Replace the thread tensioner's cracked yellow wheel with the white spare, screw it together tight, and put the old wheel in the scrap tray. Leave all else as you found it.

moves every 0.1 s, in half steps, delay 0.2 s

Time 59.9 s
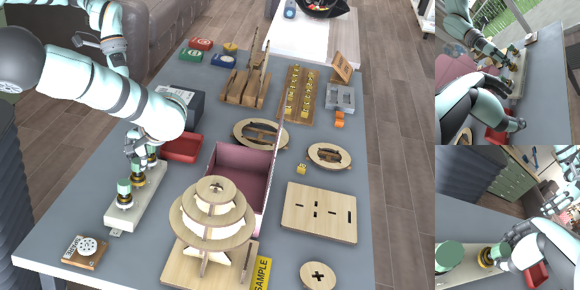C535 R466653443500600500436500577021t511521604i520555605m505555605e427570395 L447641490500600500448500585047t513491604i520431605m505431605e403603575

R497498495500466500500t501504499i500497499m500498499
Rt499500500i500501500m500501500
R499498494498518500500t499499500i500501500m500501500
R497498497500548500500t500498500i500502500m500501500
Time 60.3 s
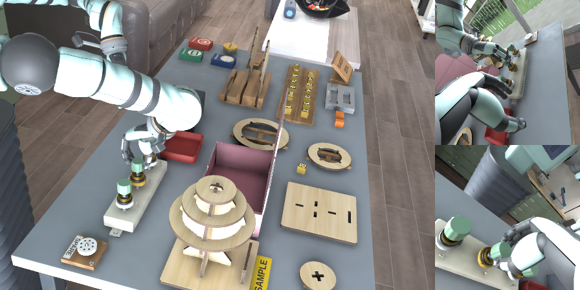C535 R465653443500600500412499547023t511520604i520556605m505555605e429577405 L447641490500600500448500585047t513491604i520431605m505431605e403603575

R497498495500576498500t501497500i500502500m500502500
R497496497500598498500t501495500i499505500m500505500
R498496498502610500500t501497500m500505499
R498496498502612502500t501499500i500503500m500504499e475448442 Le502504498
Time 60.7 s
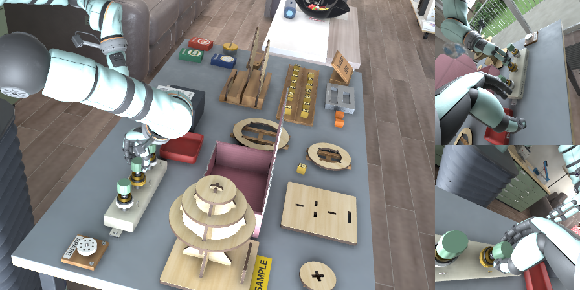C535 R466653443500600499439501579029t511518604i520558606m506559606e428574397 L447641490500600500448500585047t513491604i520431605m505431605e403603575

R496494499502612502500m500501500
R496494501500612500500
R496494501500610500500t501500500
R496496501502608500500
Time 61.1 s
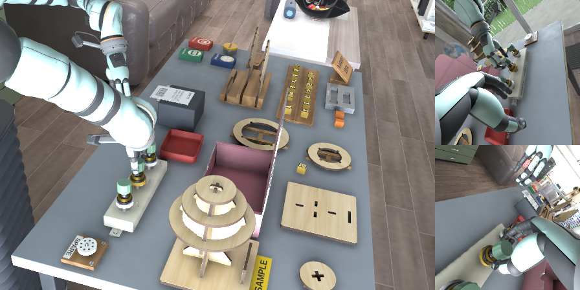C535 R466653443500600500518500598034t512516604i520562606m506563605e423562384 L447641490500600500448500585047t513491604i520431605m505431605e403604575

R498498500500608500500
R498496498500608500500e497468579
R500496498500610498500e503492559
R498498498498610498500e511514541
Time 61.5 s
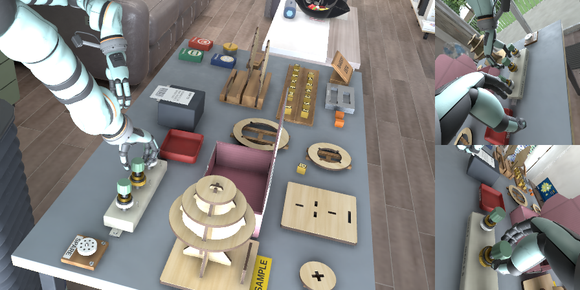C535 R466653443499600501585500553034t512516604i520562606m506563605e420550393 L447641490500600500448500585047t513491604i520431605m505431605e403604575

R496500499498608500500e519534531
R496500499500608500500e521544532
R496498499500608502500
R496498501498608502500e505524579
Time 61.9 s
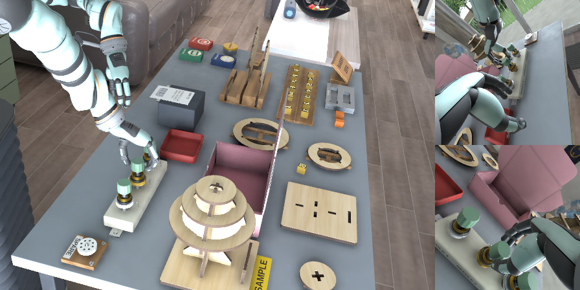C535 R466653442501600500596500473034t513516604i520562606m506563605e422552402 L447641490500600500448500585047t513491604i520431605m505431605e403604575

R497498505498608500500
R497498505500604500500i500496500m500497500
R497498503500586500500i500494500m500495500e490520574 L498496498
R496498501500562500500i500494500m500495500e483510571
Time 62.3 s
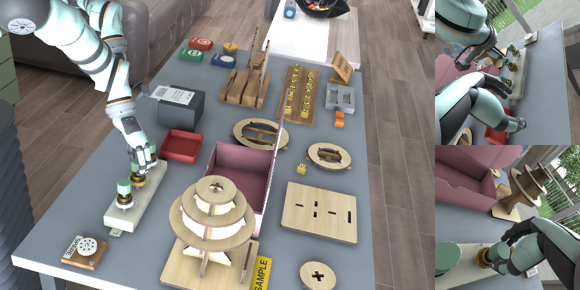C535 R466653442500600500546500411034t512515604i520562606m506563605e424558417 L447641490500600500448500585047t513491604i520431605m505431605e403604575

R498496500502532498500i500494500m500495500
Ri500494500m500495500
Rm500495500
R498498498500500502500i499499499m500494500
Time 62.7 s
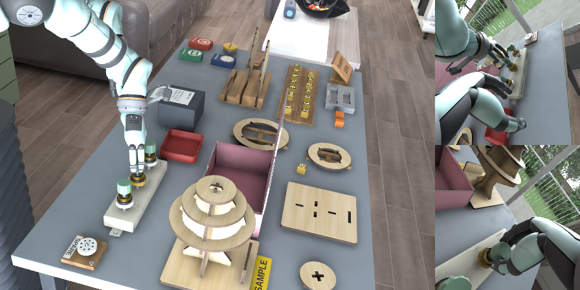C535 R466653443500600500509500400028t513515604i520556606m506557605e421560429 L447641490500600500448500585047t513491604i520431605m505431605e403604575

Rm500494500
Rt500506500i499494499m500498499
R498496500500496500500t501513498i499491498m499495497
R498496500500476500500t502519496i499488497m499491495e503496487
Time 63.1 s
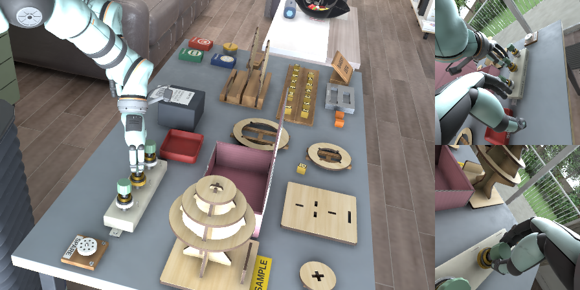C535 R466653442500600500509500400025t513516604i520555605m506553606e421560429 L447641490500600500448500585047t513491604i520431605m505431605e403604575

R498498500500452498500t502518495i498488496
R498496498500424498500t501519495i498486496m500490496e502474461
R496496499500402500500
R496498499502394502500
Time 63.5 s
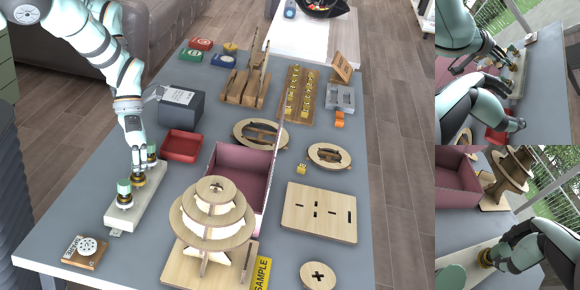C535 R466653443500600499534499406021t513519604i521553606m505553605e421558427 L447641490500600500448500585047t513491604i520431605m505431605e403604575

R494498499502392502500e516504388
R494498499500392502500e518526359
R494496499502392500500t501517495i496485494
R493496497502392500500
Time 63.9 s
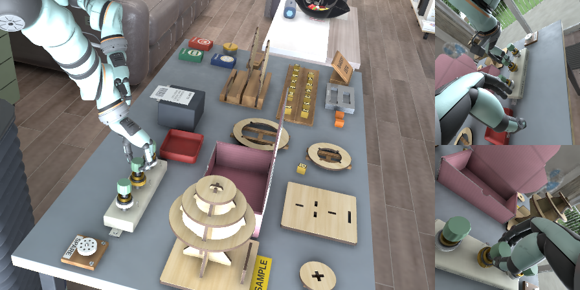C535 R466653443500600499591500459021t513520604i522553606m506553606e423554410 L447641490500600500448500585047t513491604i520431605m505431605e403604575

R493498497500392500500e487514413
R493498497500392500500
R493498495500390502500
R493498497502392502500
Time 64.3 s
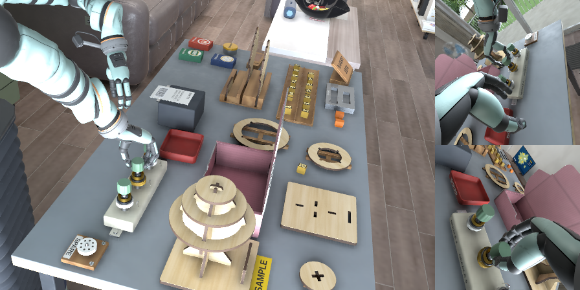C535 R466653443500600499592500539021t514520604i521554606m505553606e422558386 L447641490500600500448500585047t513491604i520431605m505431605e403603575

R495496497502392500500e505478562
R495496497502392500500e514516538
R495496495498392500500e521546514
R495496495498392500500e525568501
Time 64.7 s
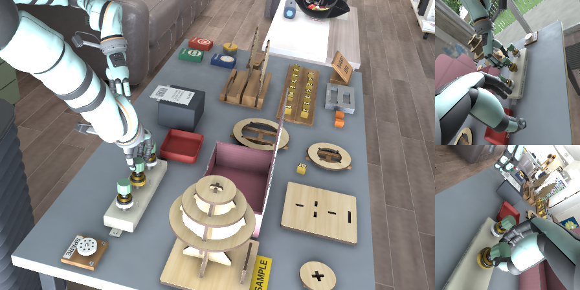C535 R466653444501600501533499594021t513519604i520553606m505553606e421554390 L447641490500600500448500585047t513491604i520431605m505431605e403604575

R496496493498392500500e528584504 Le502500498
R498498490498392500500e526584533
R498498492498398500500e521566567
R499498494500418500500
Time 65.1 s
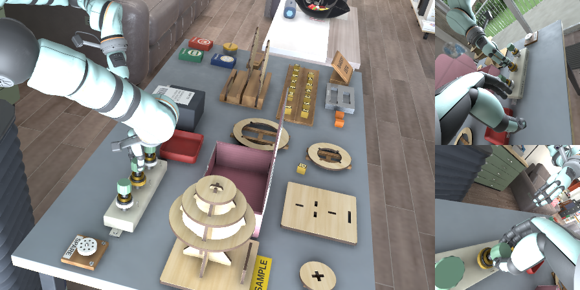C535 R465653444500600500453500588021t512520604i520553606m505553606e426567392 L447641490500600500448500585047t513491604i520431605m505431605e403604575

R499496494500440500500t501513497i498489497m500492497
R499496494500464498500t500505499i499496499m500497499
R501498494500488498500t500499500i500501500m500501500
R499498494500518498500t500499500i500501500m500501500
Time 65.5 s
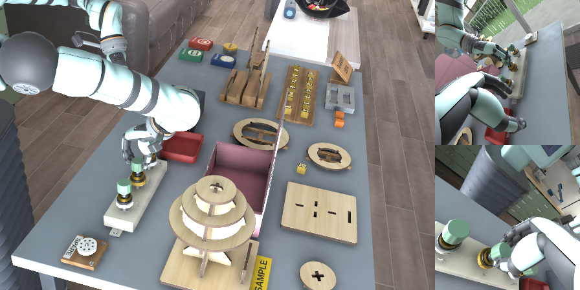C535 R465653443499600500413499550021t512520604i520554606m505554606e429577404 L447641490500600500448500585047t513491604i520431605m505431605e403604575

R499498496500548498500t500498500i500501500m500501500
R499498496500576500500t500497500i500501500m500501500
R499498496500598500500t501495500i499506499m500506499
R500496498502610500500t501496500i499508498m500507498
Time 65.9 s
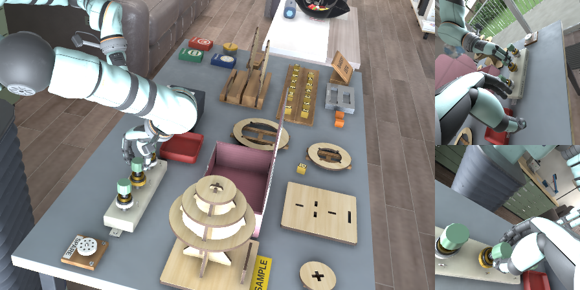C535 R465653443500600499426500567026t512518604i521556606m505558607e429575401 L447641490500600500448500585047t513491604i520431605m505431605e403604575

R498496498502612500500t501499500i499508498
R496494501502612500500t500501500i500504499m500502499
R496494501502610500500i500500501m500499500
R496494501502610500500i500498501
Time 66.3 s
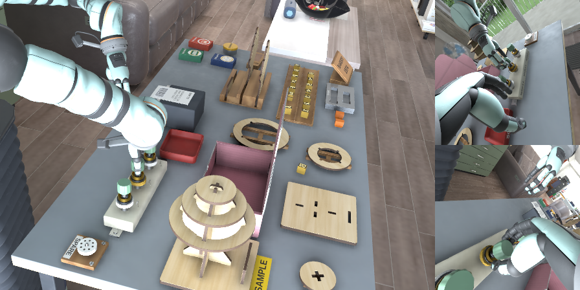C535 R466653442500600499497501600037t512515604i520564604m505564605e425566385 L447641490500600500448500585047t513491604i520431605m505431605e403604575

R496496501500610500500
R498498500500608500500
R500496500500608498500e496466585
R500496498498608498500e501486569
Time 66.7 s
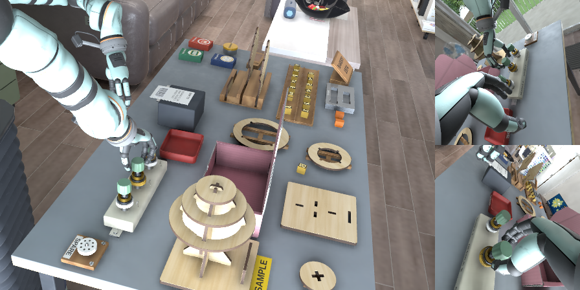C535 R465653443499600501572500569035t512515604i520563605m505563605e421553389 L447641490500600500448500585047t513491604i520431605m505431605e403604575

R497498497498608500500e509510549
R495500497500610500500e516528533
R496500499500610500500e521544530
R496500501498608502500
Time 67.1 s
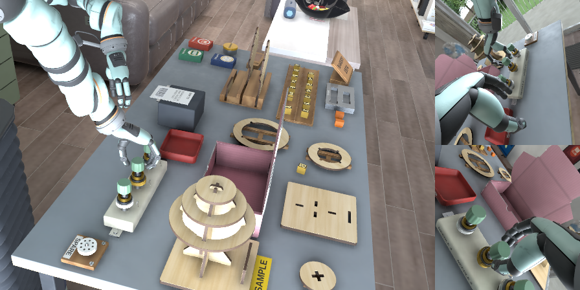C535 R466653443500600501600500494035t512516604i520563605m505563605e421549403 L447641490500600500448500585047t513491604i520431605m505431605e403603575

R496500501498608502500
R497496503500608500500
R497496503500604500500i500497500m500498500
R497498503500586500500t501500500i500495500m500496500e497532562
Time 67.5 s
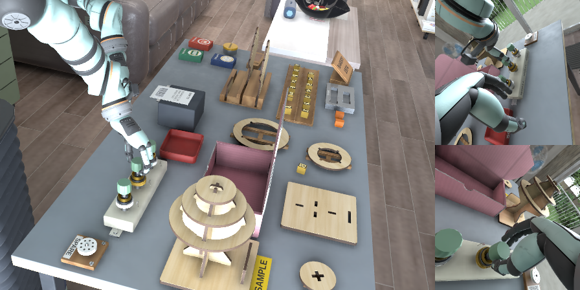C535 R466653442500600500563500422035t512515604i520563605m505563605e423555414 L447641490500600500448500585047t513491604i520431605m505431605e403603575

R498500500500562500500i500495500m500496500e492522555
R498498500500532500500i500495500m500496500
Ri500495500m500496500
Ri500495500m500496500
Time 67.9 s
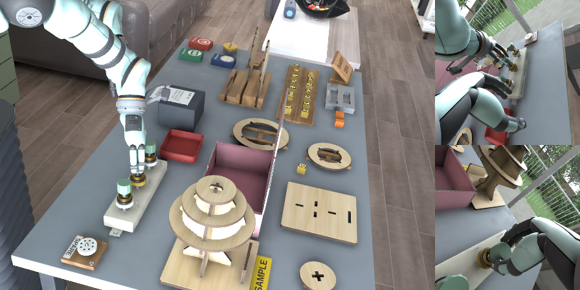C535 R466653442500600500511500401031t513516604i520558605m505559605e422560428 L447641490500600500448500585047t513491604i520431605m505431605e403604575

Ri500499500m500496501
Rm500496500
Rm500495500
R498496500t500502500i500497499m500499499
Rt500508499i500494498m500496498
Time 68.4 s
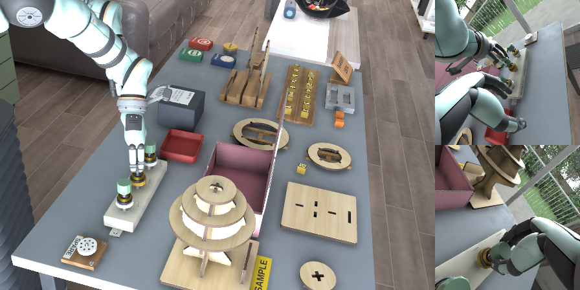C535 R466653443500600500510500400027t513516604i520556606m505554606e421560429 L447641490500600500448500585047t513491604i520431605m505431605e403604575

Rt501515498i499491498m500493497e498502509
Rt501518496i498489497m499491496
Ri498490497m499491496
Rt501517495i498488496m499489496
R496496499502488500500e504498489
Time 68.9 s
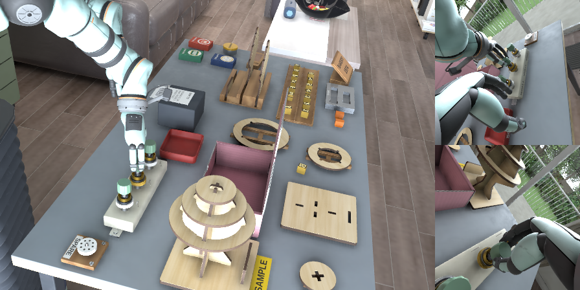C535 R466653443500600500510500400022t513520604i520554605m505554605e421560430 L447641490500600500448500585047t513491604i520431605m505431605e403604575

R496496501502466500500e508494472
R498496498500440500500
R498496498500414500500
R496496501500396500500
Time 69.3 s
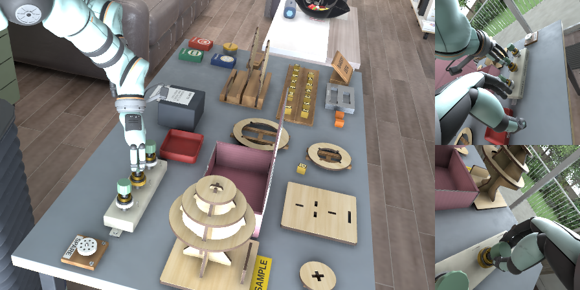C535 R466653443500600500521500402021t513520604i520554605m504553605e421559427 L447641490500600500448500585047t513491604i520431605m505431605e403603575

R494498501500392500500e511488410
R494498499502392502500e520518367
R494496499502392502500
R494496499502390500500
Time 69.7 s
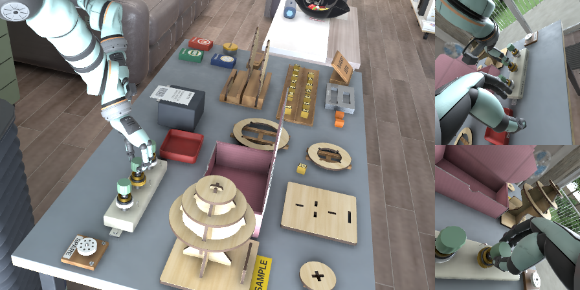C535 R466653443500600499581499441021t514520604i520554605m504553606e422553414 L447641490500600500448500585047t513491604i520431605m505431605e403603575

R494496499502390500500
R494496499500392500500
R493496497500392500500e487490468
R493498497502392500500
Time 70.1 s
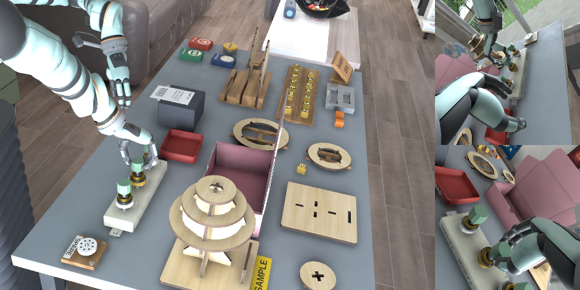C535 R466653443500600500598500520021t514520604i520554605m504553606e422558388 L447641490500600500448500585047t513491604i520431605m505431605e403603575

R494496499502392500500e503470559
R496496499502390500500
R495496497500390500500e518526535
R495496497498392500500e525562503
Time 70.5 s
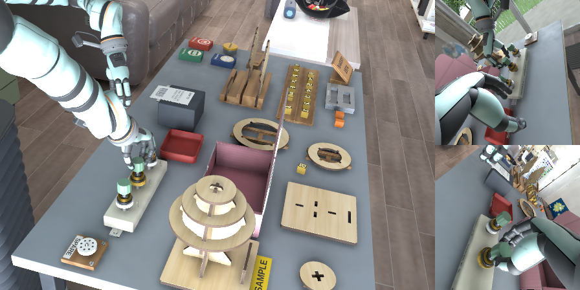C535 R466653444501600500552499585021t513520604i520554605m504553606e421553389 L447641490500600500448500585047t513491604i520431605m505431605e403603575

R495496497498392500500e527576500
R497496495498394500500e526584517
R497496495498394500500
R499496494498406500500
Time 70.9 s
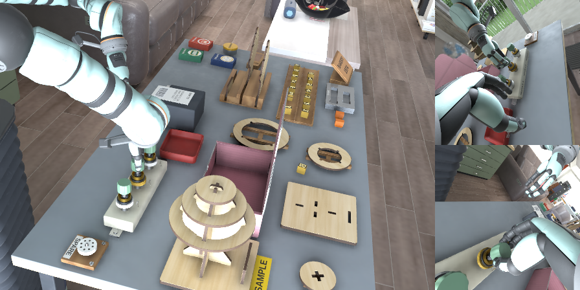C535 R465653444501600501472500596021t513519604i520553605m504552605e425563393 L447641490500600500448500585047t513491604i520431605m505431605e403604575

R499496496500428500500
R497496497500454500500t500508499i499494499m501495498
R497496497500476500500t499500500i500499500m500500501
R499498496500504500500t499499500i500501500m500501500e500514492
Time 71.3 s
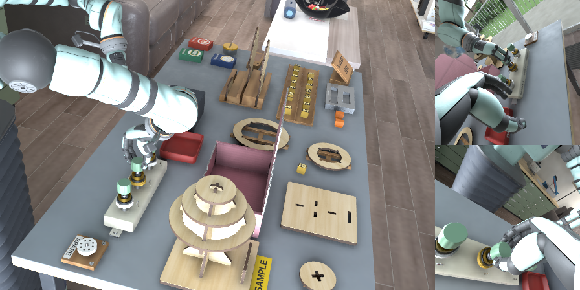C535 R465653444500600500417500556021t513520604i520554605m504553606e429576404 L447641490500600500448500585047t513491604i520431605m505431605e403604575

R499498496500532498500t500499500i500501500m499501500e500502461
R497498495500562498500t500498499i500501499m500502499
R497498497500590500500t500497500i499502499m500501499
R498496498500606500500t500496500i499507499m500507499
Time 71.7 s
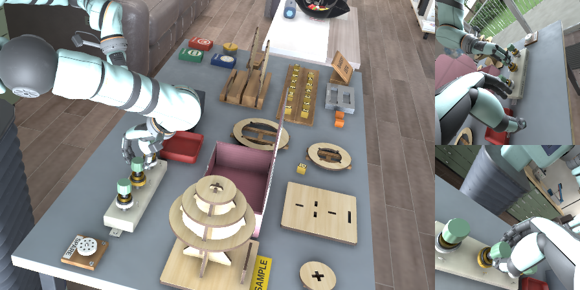C535 R466652443500600500417500556025t513519604i521556606m504556606e429577402 L447641490500600500448500585047t513491604i520431605m505431605e403603575

R498496498502610500500t500498501i499508500m501507499
R496494499502610500500i500505500m501506499
R494494501502610500500t500501500i500501500m501501499
R494496501502610500500t500501500i500499500m500499500
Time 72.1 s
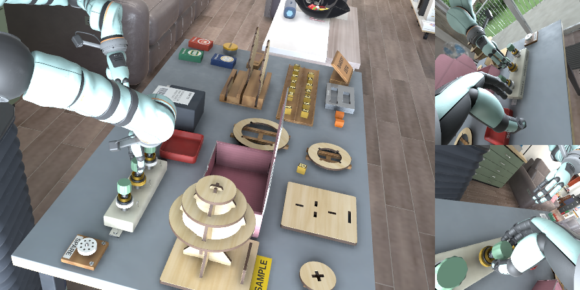C535 R466653443500600499476501597034t512515604i520562605m504562605e425568385 L447641490500600500448500585047t513491604i520431605m505431605e403604575

R497496503502610502500
R498496500502610500500e490436578
R500496498500610500500
R499496496498608500500e495470589
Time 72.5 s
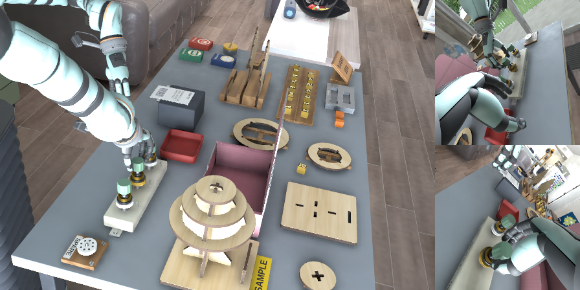C535 R465653443499600500556500583035t513516604i520563605m505563605e421554387 L447641490500600500448500585047t513491604i520431605m505431605e403604575

R498498498498608498500e502496565
R495500497498608500500e510518545
R495500497498610500500e517536533
R496500499498610500500e520544535
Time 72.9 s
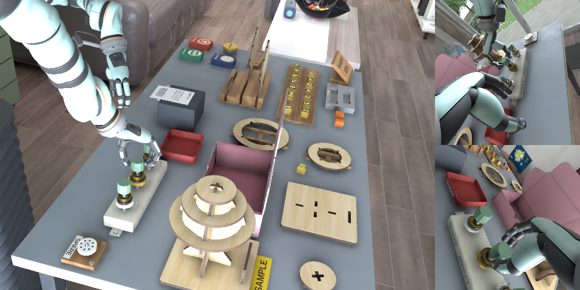C535 R466652443500600501599499515034t513516604i520563605m505563605e420547404 L447641490500600500448500585047t513491604i520431605m505431605e403603575

R494498501500608502500
R494498501500608502500
R497498503500608500500
R497498503500596500500t500505500i500496500m501495500
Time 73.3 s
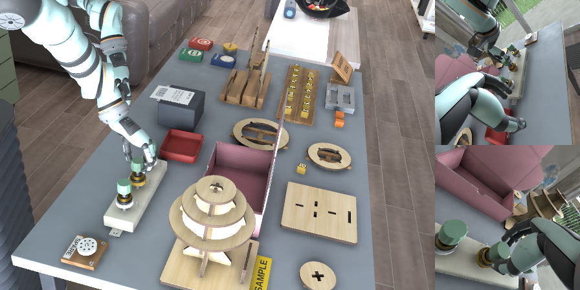C535 R466652442500600500578500437034t513516604i520563605m505563605e423554413 L447641490500600500448500585047t513491604i520431605m505431605e403603575

R496498501500574502500e496528554
R498498498500546500500i500496500m500495500e490514547
R498498500500518500500t500499500i500496500m500495500
R498496498500504500500i500496500m500495500
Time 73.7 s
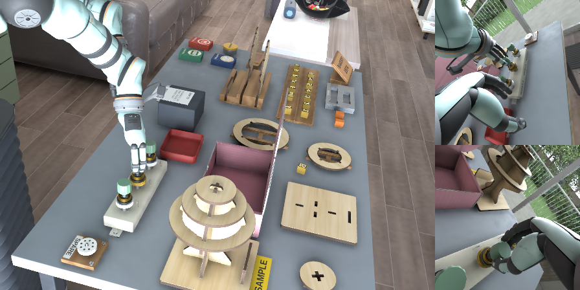C535 R465653443500600500518500402029t512518604i520560605m506559605e422559427 L447641490500600500448500585047t513491604i520431605m505431605e403604575

Ri500496500m500499500
R498498498i500496500m500501500
R498498500500488500500t501504500i500499500m500498500
R498498500500466500500t501511498i499497499m500494498e505494478
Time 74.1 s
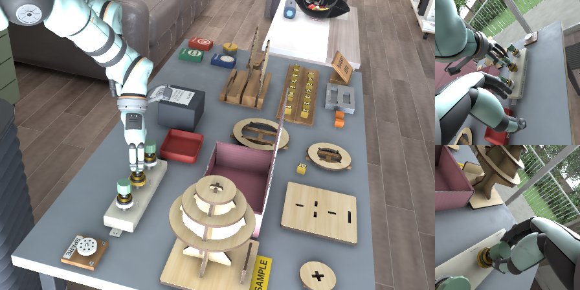C535 R466652443500600500509500400026t512517605i520556605m506556605e421560430 L447641490500600500448500585047t513491604i520431605m505431605e403604575

R498498498502438500500t501512498i499496499
R498496498502412500500t500509498
R498496498500398500500t500510498i500495499m499494498
R496498499500394500500t500512497i499494498m499493497e512490405
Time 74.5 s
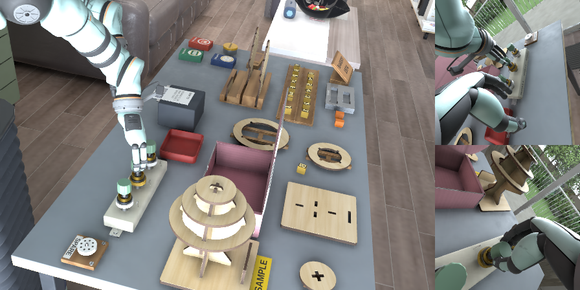C535 R466653443500600500535500406023t513520604i520556605m506555605e421557425 L447641490500600500448500585047t513491604i520431605m505431605e403603575

R496498499502392500500t501513497i499492498m500492497e520518369
R498496498502392500500t500514496i499490497m500491496e513530362
R497496497502392500500t501515496m500489496
R496496499502392500500
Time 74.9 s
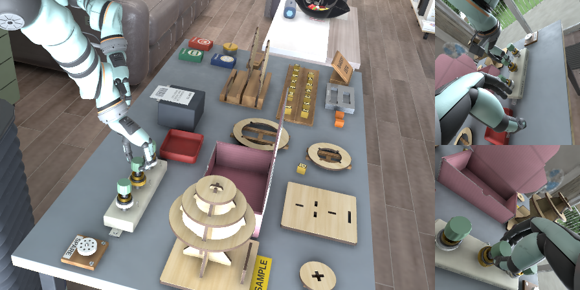C535 R466653443500600500591500459022t513522604i520557605m505556605e423554406 L447641490500600500448500585047t513491604i520431605m505431605e403604575

R496496499500392500500e487510429
R496498499500392500500
R496498499502392500500
R498496500502392500500e502466565
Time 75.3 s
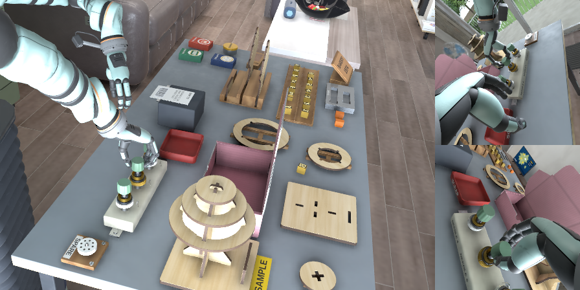C535 R466653443500600499592500540021t513522604i521556605m505556605e422558384 L447641490500600500448500585047t513491604i520431605m505431605e403603575

R498496500502392500500
R496496499498392500500e518526537
R496496499498392500500e523558503
R495496497498394502500t503517495i498493498m500491496e529578502
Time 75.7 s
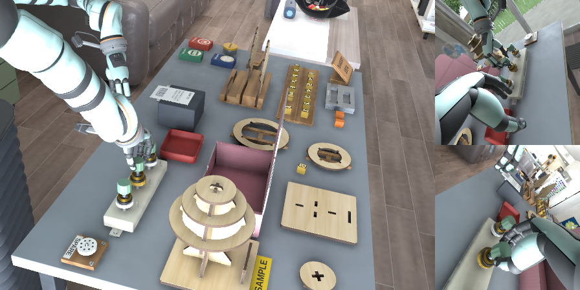C535 R466653443501600501533499594021t512521604i521555605m505555605e422553392 L447641490500600500448500585047t513491604i520431605m505431605e403604575

R495496497500394500500e527588512
R497496497500394500500
R497498497498406500500
R496496499498428500500
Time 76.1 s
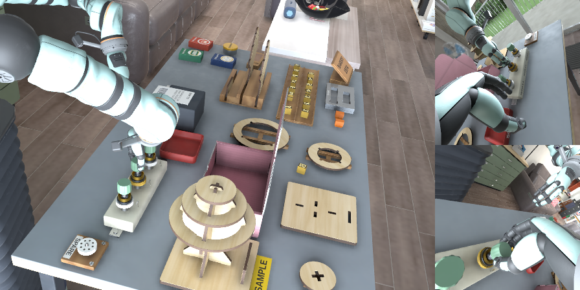C535 R466652443500600500453500588021t512520604i520555605m505554605e427568394 L447641490500600500448500585047t513491604i520431605m505431605e403603575

R496496499500454500500t500508498i499495499m500495498e506532538
R495498497500478500500t499500500i501500500m500500501
R495496495500504500500t499500500i500501500m500501500
R497496497500532500500t500499500i500502500m500502500
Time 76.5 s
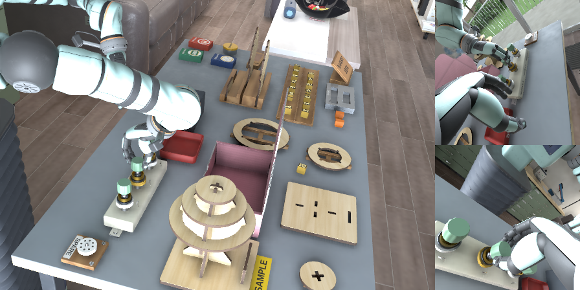C535 R466652444500600500413500550022t514521604i520556605m505555605e429577405 L447641490500600500448500585047t513491604i520431605m505431605e403603575

R497498497500562500500t500499500i499502500m500502500
R497498497500588500500t500498500i500503500m500503500
R497496497502604500500t500496500i500505500m500506500
R495494497502610500500t500497500i500504500e475448432 Le502504498
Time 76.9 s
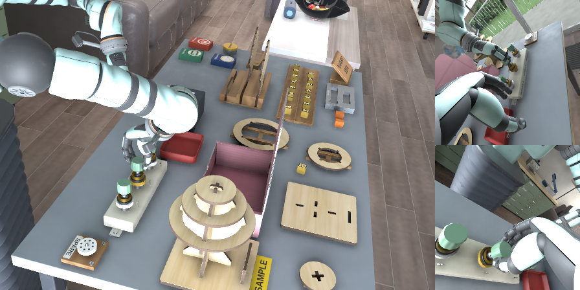C535 R466653443500600499426500567026t512519604i520558605m505558606e429575399 L447641490500600500448500585047t513491604i520431605m505431605e403603575

R496494499502610500500m500503500
R496496501500610500500
R496496501500610500500
R496496501502608500500
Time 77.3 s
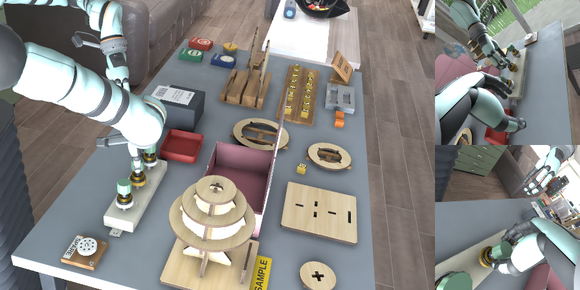C535 R466653443500600500497500600034t512516604i520563605m505563606e424564385 L447641490500600500448500585047t513491604i520431605m505431605e403604575

R498496500502608500500
R500496498500608500500
R500496498498608498500e497474580
R500498500498608498500e505500558
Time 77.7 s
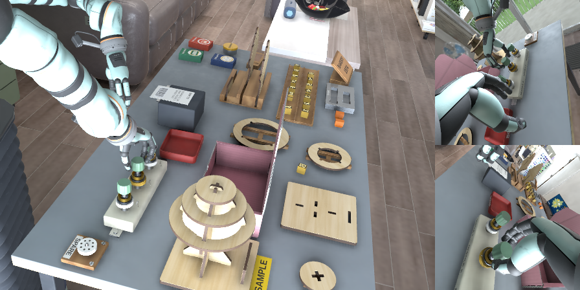C535 R465652443499600501572500569034t512516604i520563606m505563606e420551391 L447641490500600500448500585047t513491604i520431605m505431605e403604575

R498500498498608500500e513522540 Le502494500
R498498498498608500500e519536529
R496498499498608500500e518540543
R496500501500608500500
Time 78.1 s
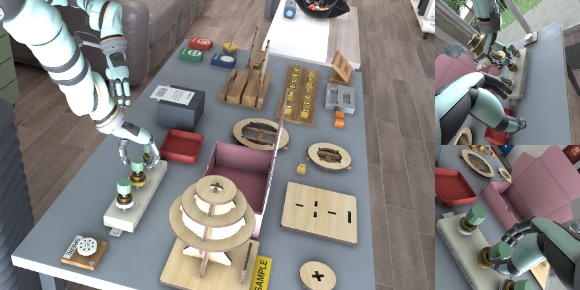C535 R466652443500600501600500494034t512516604i520563606m505563606e421549404 L447641490500600500448500585047t513491604i520431605m505431605e403603575

R497498503500608500500
R497496505500608500500
R497498505500596500500t500505500i500495500m500494500
R498500502500574500500e494528559
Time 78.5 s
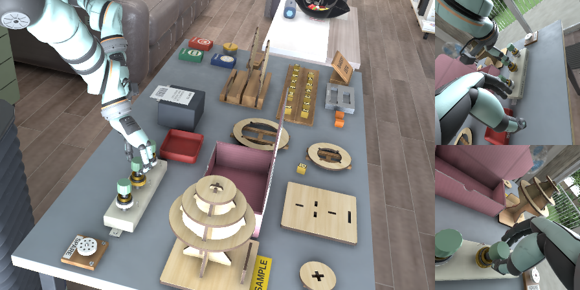C535 R466652442500600500563500422034t512516604i520563606m505563606e423555416 L447641490500600500448500585047t513491604i520431605m505431605e403603575

R498498498500546500500t500505500i500494500m500494500e490514549
R498496500500518500500t501499500i500494500m500494500
R500496498500504500500t501499500i500494500m500494500
Rt501503500i500498500m500498499
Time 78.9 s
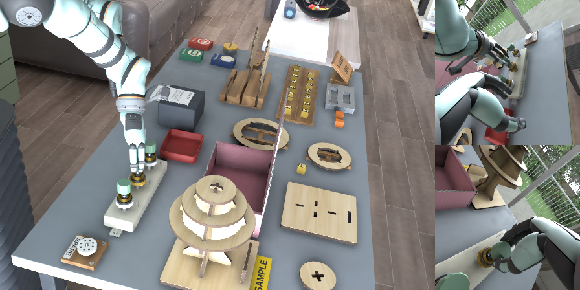C535 R465652443500600500511500401026t512519604i520558606m505557606e421560429 L447641490500600500448500585047t513491604i520431605m505431605e403603575

Rt501512498i499496499m500496498
R498498500502488500500t502520495i499494497m500494496
R498498500500466500500t502521494i499492497m500492496e505494478
R498496498500442500500t502520494i499489497m500490496
